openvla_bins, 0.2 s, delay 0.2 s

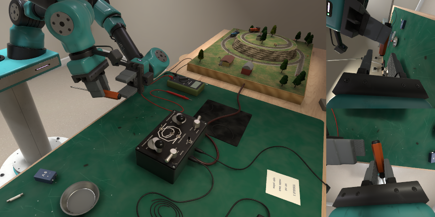R -175 -51 606, 24 82 51, -28 57 -78, 19. L -114 -64 632, -45 52 -72, -4 80 60, 40. Camera 465, 4 -80 -60

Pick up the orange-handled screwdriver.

128 128 128 128 128 128 0 124 137 120 128 128 128 97
